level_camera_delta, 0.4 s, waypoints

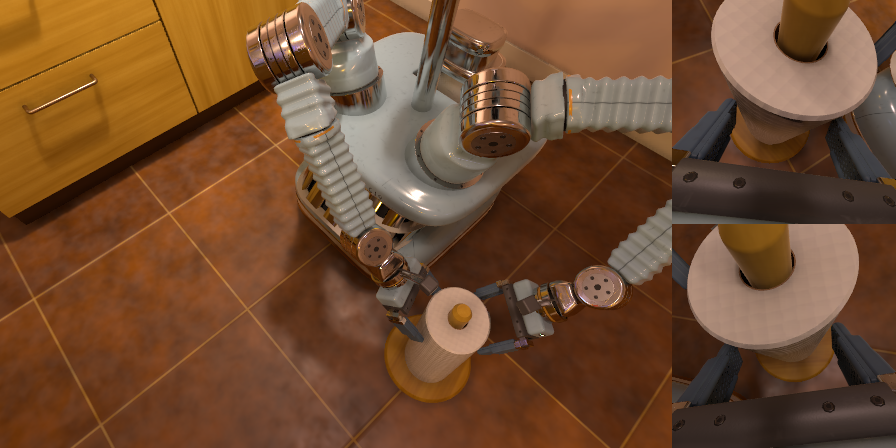R 173 766 261, 56 77 -30, -48 1 -88, 94. L 276 768 239, -68 73 -3, -8 -3 100, 94. Camera 1018, 0 85 52, 100 0 0

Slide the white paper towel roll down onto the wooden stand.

R477491514501499500500 L525492503501501500500
